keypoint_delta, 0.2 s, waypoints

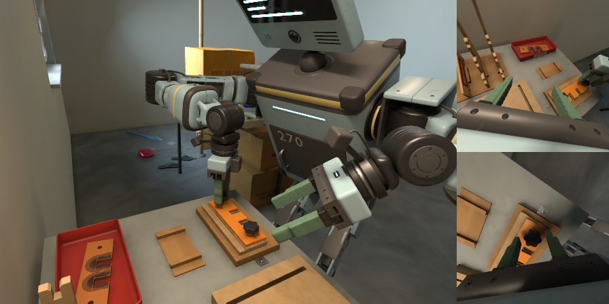R -3 384 628, -1 100 0, 29 1 96, 50. L 94 258 360, -80 60 11, 15 1 99, 80. Base. Camera 453, 1 38 92, 100 -4 0

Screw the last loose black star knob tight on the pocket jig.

R493471506505498490495502493 L500500500
